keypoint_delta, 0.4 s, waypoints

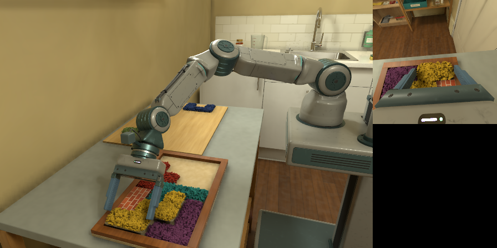R -140 418 490, -22 70 -68, -95 0 31, 97. Base. Camera 469, -1 39 92, 100 2 0

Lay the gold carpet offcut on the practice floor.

R500509500490500503509500497 B500500500
